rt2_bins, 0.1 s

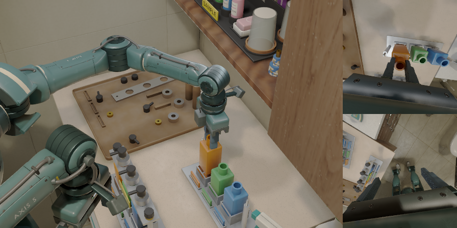R 416 -9 353, 0 0 -100, 0 -100 0, 110. L 494 453 170, 0 0 -100, 67 -74 0, 26. Base. Camera 750 -380 1063, -30 67 -67, 92 39 -2

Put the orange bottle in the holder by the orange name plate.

0 128 128 128 128 128 128 0 128 128 127 128 128 128 204 128 128 128
